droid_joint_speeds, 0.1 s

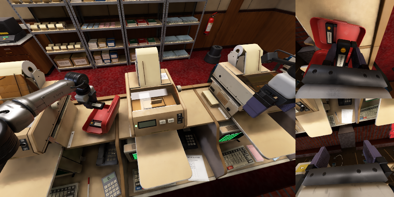R joints 156 72 -126 120 -61 105 -134, 351 -381 404, 0 0 -100, 0 -100 0, 94. L joints 96 23 -114 53 -71 77 -85, 693 235 148, -1 0 -100, 93 -37 -1, 43. Torso joints 552. Base. Camera 237 -15 649, 65 -13 -75, -19 -98 0

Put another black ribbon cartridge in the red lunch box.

[0.00, 0.00, 0.00, 0.00, 0.00, 0.00, 0.00, 0.00, -0.23, -0.16, 0.02, -0.35, -0.02, -0.09, -0.16, 0.59, 0.001, 0.000, 0.000, 0.00]
